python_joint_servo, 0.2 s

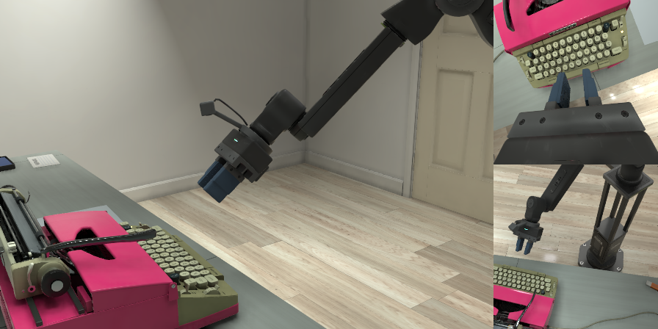R joints 1 50 89 -87 -23 -116, 645 56 160, 63 37 -68, 51 -86 0, 25. Camera 429 940 476, 17 -94 -29, -99 -17 -2
arm.servo_j([0.018, 0.868, 1.556, -1.518, -0.395, -2.026])
arm.gripper.move(0.025)

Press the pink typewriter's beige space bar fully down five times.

arm.servo_j([0.035, 0.805, 1.615, -1.541, -0.407, -2.016])
arm.gripper.move(0.060)
